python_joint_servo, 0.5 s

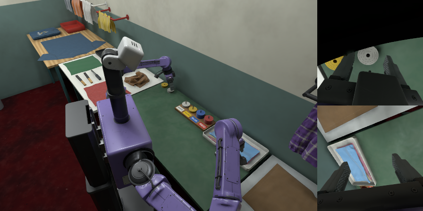R joints 107 74 97 127 -49 -109 -6, 442 -244 183, 33 9 -94, -94 -9 -34, 93. L joints 137 84 41 92 -59 -90 23, 499 520 51, 21 -3 -98, -16 -99 0, 66. Torso joints 611. Base. Camera -2 -633 887, 25 73 -63, 94 -35 -3
right.servo_j([1.862, 1.284, 1.700, 2.225, -0.858, -1.911, -0.100])
right.gripper.move(0.093)
left.servo_j([2.387, 1.467, 0.717, 1.607, -1.021, -1.571, 0.406])
left.gripper.move(0.066)
torso.move(0.611)
base.move(0.000, 0.000, 0.000)

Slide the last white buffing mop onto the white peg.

left.servo_j([2.331, 1.461, 0.678, 1.598, -1.068, -1.452, 0.351])
left.gripper.move(0.062)
